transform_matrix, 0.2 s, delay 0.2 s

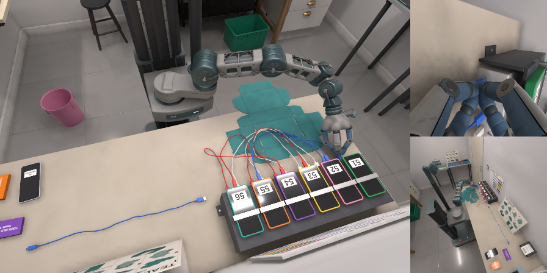R 560 611 861, 79 1 -62, 45 -69 56, 0, tips 0 -9 158, 9 0 159, 0 9 158, -9 0 159. Base. Camera 779 -65 1668, -47 17 -86, 29 96 2
matrix: 0.422 0.453 0.785 0.560 0.720 -0.694 0.014 0.611 0.552 0.559 -0.619 0.861; gripper: 0.000; thumb: 0.000 -0.009 0.158; index: 0.009 0.000 0.159; middle: 0.000 0.009 0.158; ring: -0.009 0.000 0.159
base: 0.000 0.000 0.000

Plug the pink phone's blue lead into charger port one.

matrix: 0.418 0.449 0.789 0.571 0.718 -0.696 0.016 0.610 0.557 0.560 -0.614 0.861; thumb: 0.000 0.022 0.135; index: -0.034 0.000 0.120; middle: 0.000 -0.032 0.122; ring: 0.036 0.000 0.120
